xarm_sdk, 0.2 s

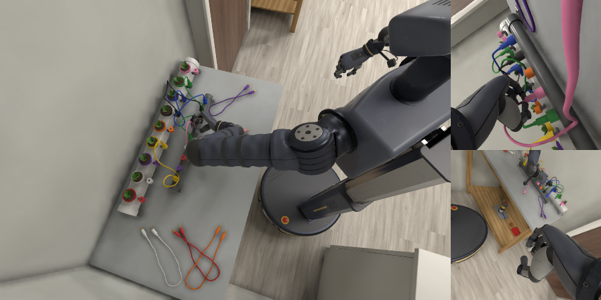R 306 -281 139, 1 0 -100, 34 94 0, 12, tips 18 28 107, 18 66 108, 6 44 74, -10 41 66, -21 39 60. L 506 411 93, 34 92 -17, -94 34 -2, 0, tips 16 -38 105, 19 -53 107, 6 -45 62, -10 -43 56, -22 -41 51. Base. Camera -9 483 1106, 30 -13 -94, -54 -84 -5
right.set_servo_cartesian([306.3, -280.9, 139.3, 179.9, 0.3, 159.9])
right.set_gripper_position(102)
right.move_thumb(17.8, 28.1, 106.7)
right.move_index(17.9, 65.5, 108.2)
right.move_middle(5.9, 43.8, 74.3)
right.move_ring(-9.8, 40.7, 66.0)
right.move_little(-21.4, 38.7, 59.6)
left.set_servo_cartesian([506.3, 411.3, 93.3, -173.8, 80.0, -103.8])
left.set_gripper_position(0)
left.move_thumb(16.1, -38.3, 104.8)
left.move_index(19.0, -53.4, 107.1)
left.move_middle(6.4, -45.1, 62.4)
left.move_ring(-10.0, -43.4, 55.7)
left.move_little(-21.7, -41.5, 50.9)
base.move(0.0, 0.0, 0.0)

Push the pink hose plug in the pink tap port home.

right.set_servo_cartesian([308.2, -279.4, 139.4, 180.1, 0.2, 159.9])
right.set_gripper_position(101)
right.move_thumb(17.8, 27.9, 106.7)
right.move_index(17.9, 65.6, 108.1)
right.move_middle(5.8, 43.8, 74.5)
right.move_ring(-9.9, 40.8, 65.5)
right.move_little(-21.2, 38.7, 59.6)
left.set_servo_cartesian([502.9, 411.3, 81.2, -180.7, 80.0, -110.9])
left.move_thumb(20.4, -54.8, 94.8)
left.move_index(23.2, -36.2, 95.4)
left.move_middle(6.4, -44.3, 63.2)
left.move_ring(-10.1, -43.7, 55.4)
left.move_little(-21.0, -40.6, 51.6)
